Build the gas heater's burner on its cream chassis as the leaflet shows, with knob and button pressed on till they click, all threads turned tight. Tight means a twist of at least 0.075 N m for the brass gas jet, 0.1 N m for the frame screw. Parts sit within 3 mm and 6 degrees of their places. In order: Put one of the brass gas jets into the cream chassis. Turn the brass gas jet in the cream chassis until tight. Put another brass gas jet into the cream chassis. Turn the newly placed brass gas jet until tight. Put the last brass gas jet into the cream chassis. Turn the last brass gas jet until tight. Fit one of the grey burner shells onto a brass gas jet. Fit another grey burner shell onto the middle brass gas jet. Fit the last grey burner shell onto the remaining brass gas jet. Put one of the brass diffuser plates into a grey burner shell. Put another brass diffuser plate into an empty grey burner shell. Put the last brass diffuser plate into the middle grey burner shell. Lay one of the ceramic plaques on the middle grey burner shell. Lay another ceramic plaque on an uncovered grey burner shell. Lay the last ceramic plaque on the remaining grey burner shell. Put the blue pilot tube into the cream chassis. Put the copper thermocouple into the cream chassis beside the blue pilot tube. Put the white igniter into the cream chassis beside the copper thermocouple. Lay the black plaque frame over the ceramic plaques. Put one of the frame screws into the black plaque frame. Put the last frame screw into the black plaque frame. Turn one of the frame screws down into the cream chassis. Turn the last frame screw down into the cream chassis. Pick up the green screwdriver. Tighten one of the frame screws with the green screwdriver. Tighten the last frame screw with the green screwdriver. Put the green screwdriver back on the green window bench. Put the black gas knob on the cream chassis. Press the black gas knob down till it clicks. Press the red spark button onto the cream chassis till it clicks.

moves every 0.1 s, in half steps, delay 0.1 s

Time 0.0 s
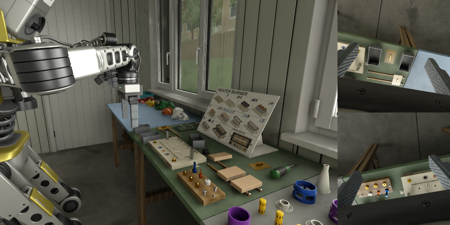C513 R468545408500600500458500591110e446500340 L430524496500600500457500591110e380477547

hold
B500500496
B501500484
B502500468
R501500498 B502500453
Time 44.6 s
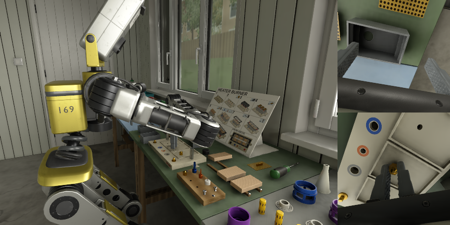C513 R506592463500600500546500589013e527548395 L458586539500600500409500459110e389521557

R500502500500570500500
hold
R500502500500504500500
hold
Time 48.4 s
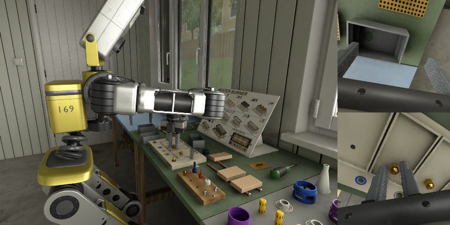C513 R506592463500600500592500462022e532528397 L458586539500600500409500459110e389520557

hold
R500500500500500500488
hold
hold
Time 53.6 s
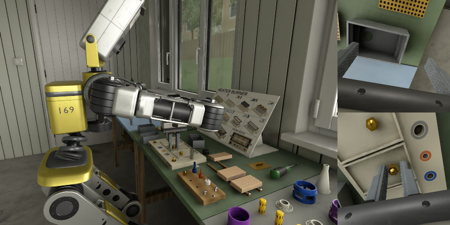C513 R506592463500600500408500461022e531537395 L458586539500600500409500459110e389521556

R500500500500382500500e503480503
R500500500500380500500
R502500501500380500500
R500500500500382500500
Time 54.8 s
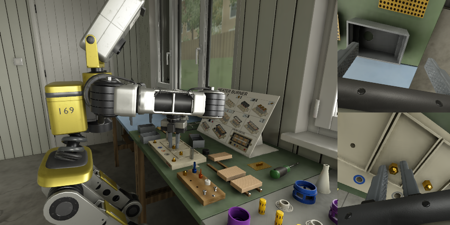C513 R506592463500600500594500465022e532528397 L458586539500600500409500459110e389522556

hold
R500500500500500500488
hold
hold
R500500500500500500496
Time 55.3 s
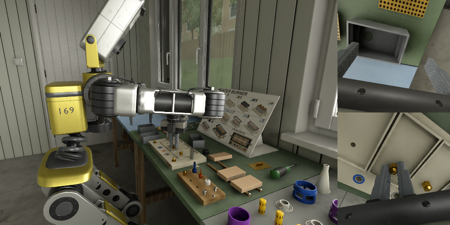C513 R506592463500600500594500465013e532528397 L458586539500600500409500459110e389522556

R500500500500508500496
R500502500500548500500
R500502500500592500500
R500502500500614500500
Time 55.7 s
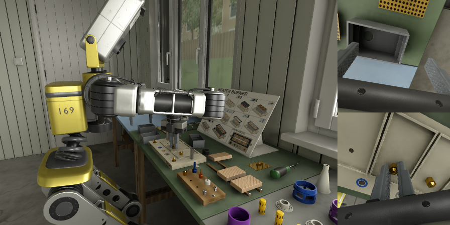C513 R506592463500600500583500444013e532528397 L458586539500600500409500459110e389522556

R500502500500620500500
R500502500500620500500e499508497
R500502500500618500500
R500502500500618500500
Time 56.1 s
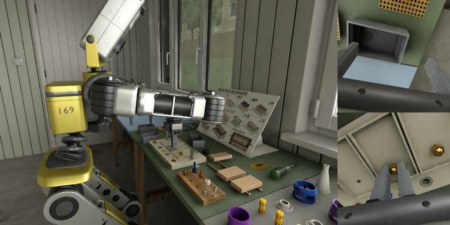C513 R506592463500600500511500401013e532531396 L458586539500600500409500459110e389521556

R500502500500620500500
R500502500500620500500
R500502500500618500500e498510499
R500502500500618500500
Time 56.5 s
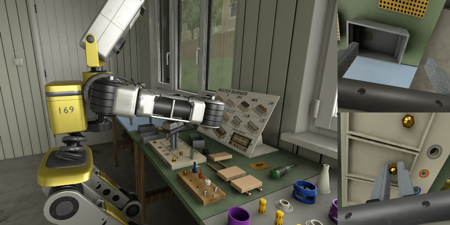C513 R506592463500600500431500428013e531534396 L458586539500600500409500459110e389521557

R500502500500618500500
R500502500500620500500
R500502500500620500500
R500502500500618500500
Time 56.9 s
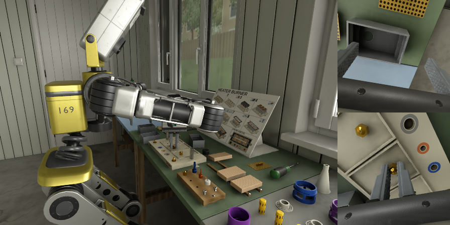C513 R506593463500600500400500506013e531537395 L458586539500600500409500459110e389521557

R500502500500618500500
R498502499500618500500e496516500
R498502499500618500500
R498502499500618500500
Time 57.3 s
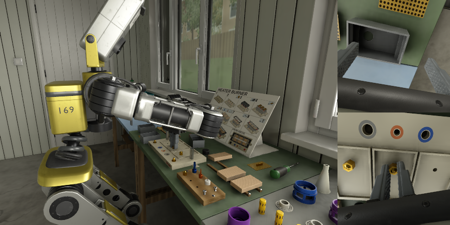C513 R506593463500600500440500580013e529542395 L458586539500600500409500459110e389521556

R498502499500620500500
R498502499500620500500
R498502499500618500500e491522501
R498502499500618500500
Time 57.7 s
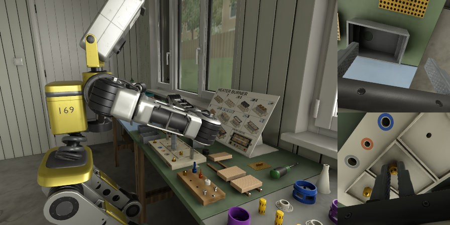C513 R506593463500600500523500597013e528547395 L458586539500600500409500459110e389521556

R500502500500610500500
R500502500500570500500
R500502500500528500500
hold
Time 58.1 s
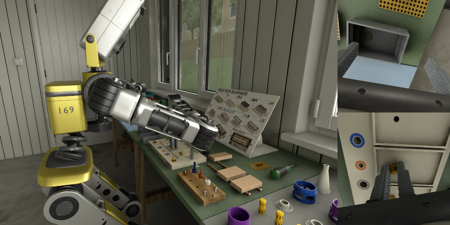C513 R506593463500600500577500564013e526551395 L458586539500600500409500459110e389521556

hold
R500502500500498500510
R500502500500498500509
R500500500
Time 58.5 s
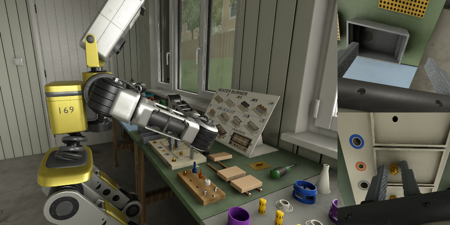C513 R506593463500600500577500564023e526551395 L458586539500600500409500459110e389521556

hold
R500498500500492500500
R500500500500456500500
R500500500500418500500
R500500500500398500500e511472500
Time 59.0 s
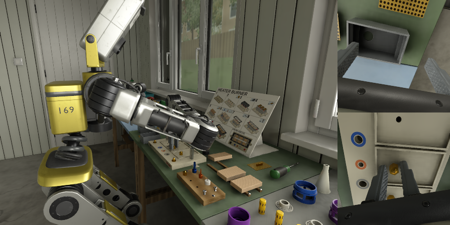C513 R506593463500600500568500573022e526551395 L458586539500600500409500459110e389521556

R500500500499394502500
R500500500500392500500
R500500500500392500500
R500500500500394500500
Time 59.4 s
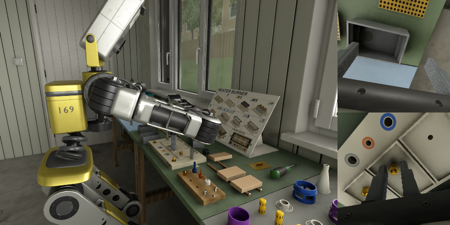C513 R506593463500600500498500600022e528545395 L458586539500600500409500459110e389521557

R500500500500394500500
R500500500500392500500e508476501
R500500500500392500500
R500500500500394500500
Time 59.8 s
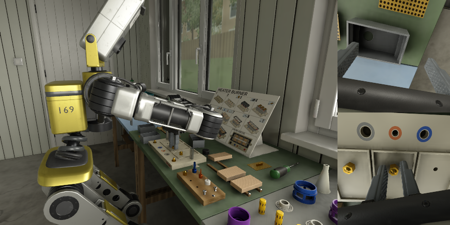C513 R506593463500600500428500569022e530541395 L458586539500600500409500459110e389521557

R500500500500394500500
R500500500500394500500
R500500500500394500500
R500500500498392499500e505476504
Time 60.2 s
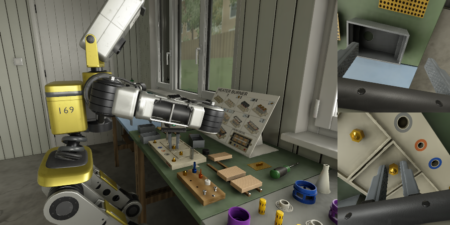C513 R506593463500600500400500498022e530538395 L458586539500600500409500459110e389521556

R500500500500400500500
R500500500500436500500
hold
hold
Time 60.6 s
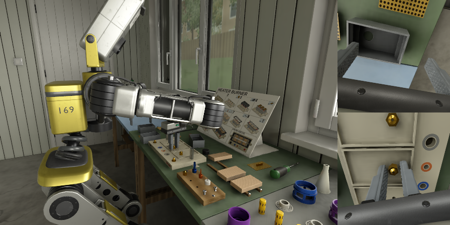C513 R506593463500600500422500437022e531534395 L458586539500600500409500459110e389521556

hold
R500500500500500500488
hold
hold
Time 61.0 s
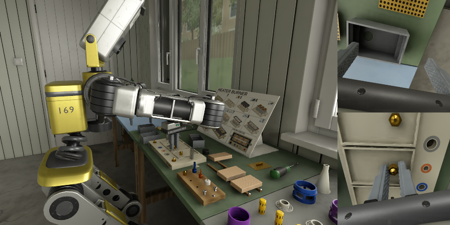C513 R506593463500600500423500436013e531534396 L458586539500600500409500459110e389521556

R500500500500500500496
R500500500500526500500
R500500500500574500496
R500500500500608500500
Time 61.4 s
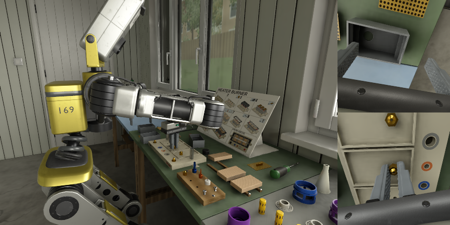C513 R506593463500600500415500447013e531535395 L458586539500600500409500459110e389521556

R500500500500618500500
R500500500500618500500
R500500500500620500500e496514499
R500500500500620500500
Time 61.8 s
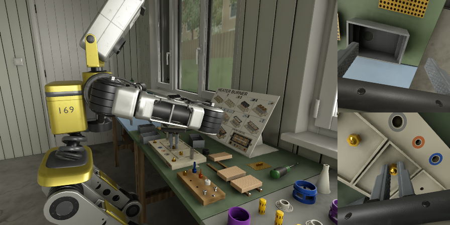C513 R506593463500600500405500530013e530539395 L458586539500600500409500459110e389521556

R500500500500620500500
R500500500500620500500
R500500500500620500500
R500500500500620500500e494518500
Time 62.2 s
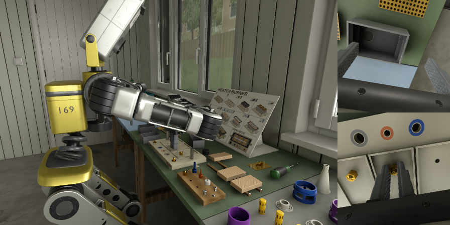C513 R506593463500600500463500593013e529543395 L458586539500600500409500459110e389521556

R500500500500620500500
R500500500500620500500
R500500500500620500500
R500500500500594500500
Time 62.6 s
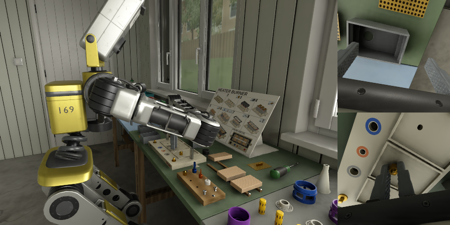C513 R506593463500600500547500588013e527548395 L458586539500600500409500459110e389521557

R500500500500548500500
hold
hold
R500500500500500500512
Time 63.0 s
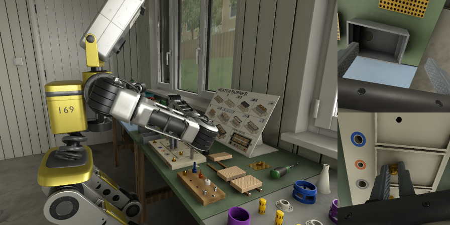C513 R506593463500600500572500569014e526551395 L458586539500600500409500459110e389521557

hold
hold
hold
R500496500
R501470498500498500500e509478504
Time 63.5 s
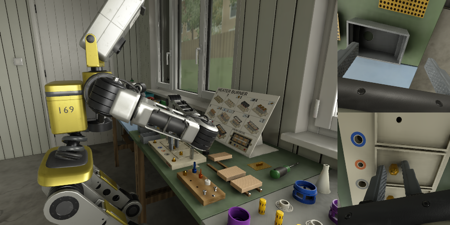C513 R506593463500600500572500569026e526551395 L458586539500600500409500459110e389521557

R500444494500490500500e519454501
R504442467500456500500e525440475
R508458439500420500500e527430440
R512474419500402500500e519442417
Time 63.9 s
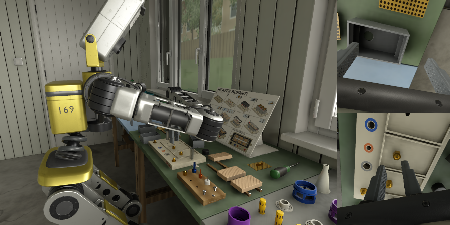C513 R507583459500600500556500583026e529543393 L458586539500600500409500459110e389521557

R512484413500398500500e505466408
R513492411499398502500e495478406
R513496411497398501500
R513500411498398499500
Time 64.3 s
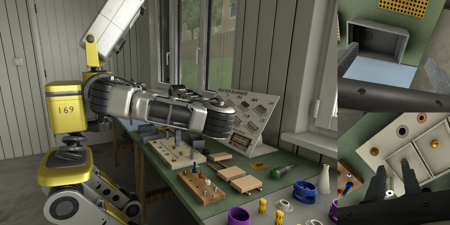C513 R510580440500600500485500599026e531534374 L458586539500600500409500459110e389521556

R513504411500398500500
R513508411500396500500
R514512413498398499500
R512516419498406499500
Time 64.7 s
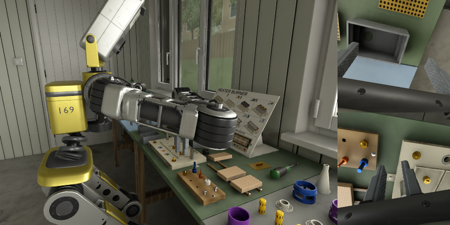C513 R513581421500600501421500562026e525531352 L458586539500600500409500459110e389521556

R509522431497416501500
R507524453500438500500
R505526476500462500500
R501516492498482499500
